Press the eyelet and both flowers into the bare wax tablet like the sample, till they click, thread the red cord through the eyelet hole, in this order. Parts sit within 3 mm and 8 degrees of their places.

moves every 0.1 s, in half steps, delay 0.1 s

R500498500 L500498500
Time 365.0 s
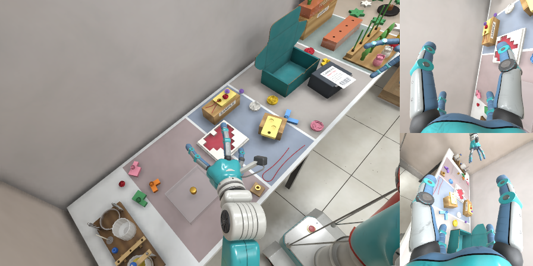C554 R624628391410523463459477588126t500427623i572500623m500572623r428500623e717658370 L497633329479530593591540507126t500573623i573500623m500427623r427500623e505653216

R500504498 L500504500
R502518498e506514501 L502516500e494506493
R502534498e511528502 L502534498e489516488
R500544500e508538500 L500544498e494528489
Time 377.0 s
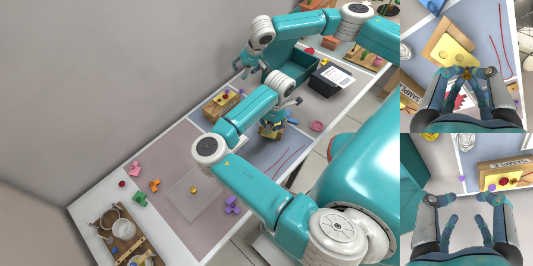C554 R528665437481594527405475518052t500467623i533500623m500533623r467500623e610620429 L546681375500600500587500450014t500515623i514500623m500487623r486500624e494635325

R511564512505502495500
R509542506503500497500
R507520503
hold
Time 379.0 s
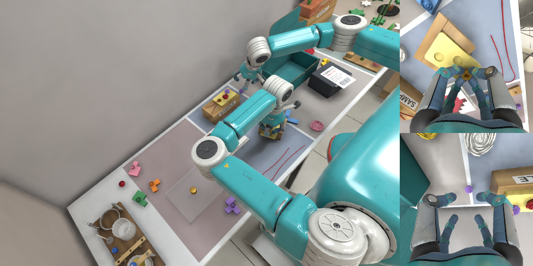C554 R530681440485594532404479517052t500467623i533500623m500533623r467500623e610628428 L545686375501600500587499450014t500515622i514500623m500487623r486500623e494637324

hold
Lt500497499i496500498m500504498r504500498
Lt500500501i499500500m500501500r501500500
Lt500502500i502500500m500499500r499500500
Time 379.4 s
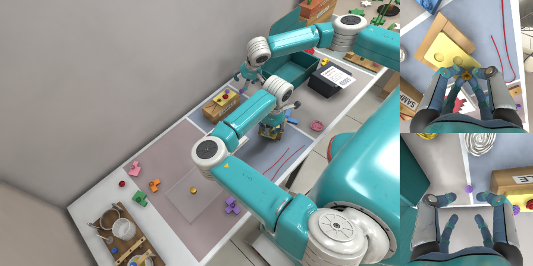C554 R530681440485594532404479517052t500467623i533500623m500533623r467500623e610628428 L545686375501600500587499450014t500515622i514500623m500487623r486500623e494637324

Lt500503500i503500500m500497500r497500500
Lt500504499i504500499m500496499r496500499
Lt500508500i509500500m500490500r491500500
Lt500514500i515500500m500484500r485500500
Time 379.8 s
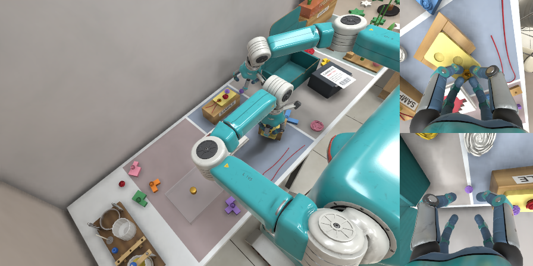C554 R530681440485594532404479517052t500467623i533500623m500533623r467500623e610628428 L545686375501600500587499450022t500519623i517500623m500484623r483500623e494637324

hold
hold
hold
Lr498500500
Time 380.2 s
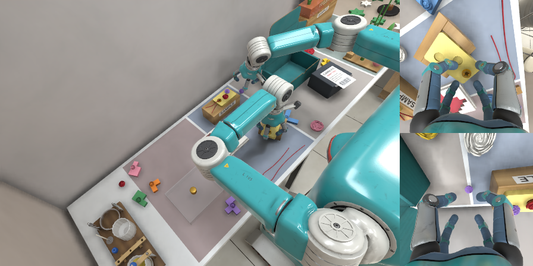C554 R530681440485594532404479517052t500467623i533500623m500533623r467500623e610628428 L545686375501600500587499450048t500531623i531500623m500469623r470500623e494637324

hold
L500492498
L502480498
L508478507
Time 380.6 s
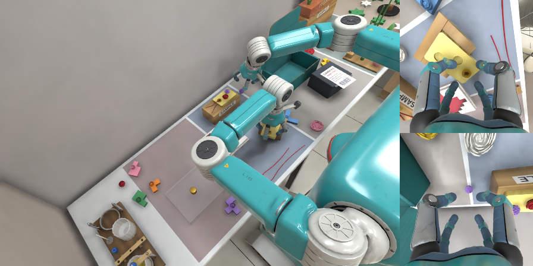C554 R530681440485594532404479517052t500467623i533500623m500533623r467500623e610628428 L545685375501600500587499450050t500532623i532500623m500468623r469500623e493636324

L517490523
L523502530
L520504526
L512504516
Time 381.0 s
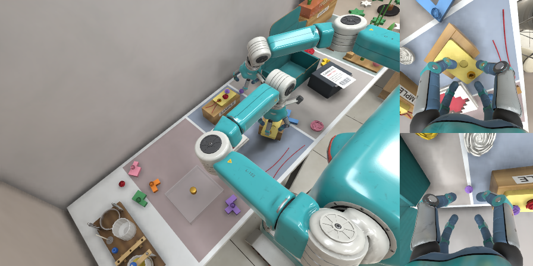C554 R530681440485594532404479517052t500467623i533500623m500533623r467500623e610628428 L549684380500600500587499450050t500532623i532500623m500468623r469500623e498635328

L506506507
L502512502
L502518498
L502520498
